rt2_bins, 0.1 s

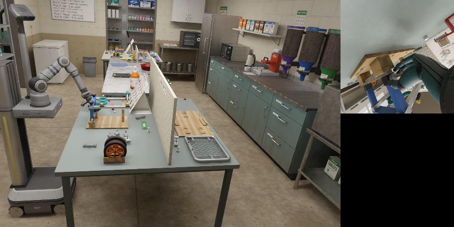R 477 -56 73, 2 -100 1, 91 1 -42, 25, tips 12 20 104, 18 58 105, 4 56 105. Base. Camera 714 -1930 831, 18 91 -38, 98 -16 8

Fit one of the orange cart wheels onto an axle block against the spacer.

0 128 128 128 128 128 128 174 128 128 128 128 127 128 128 128 128 128 128 128
